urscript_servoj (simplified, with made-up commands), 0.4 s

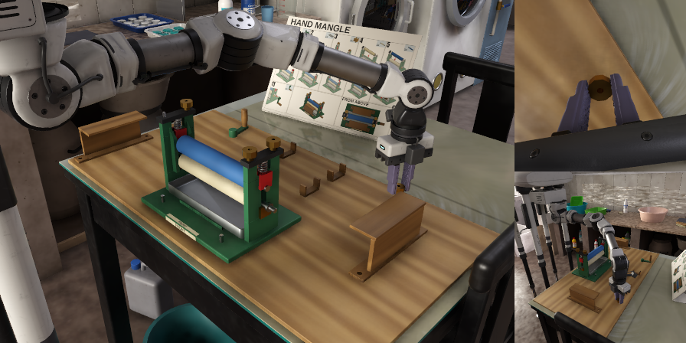R joints -1 94 117 52 70 71 -115, 867 -251 44, 1 0 -100, 93 -37 1, 24. Torso joints 661. Base. Camera 5 -724 609, 59 64 -49, 73 -68 0
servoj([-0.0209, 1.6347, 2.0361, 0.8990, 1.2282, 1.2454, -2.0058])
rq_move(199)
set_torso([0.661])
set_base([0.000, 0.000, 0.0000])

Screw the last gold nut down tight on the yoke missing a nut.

servoj([-0.2924, 1.8398, 2.0090, 1.3785, 1.1998, 1.2071, -2.3005])
rq_move(255)
set_base([0.000, 0.000, 0.0002])
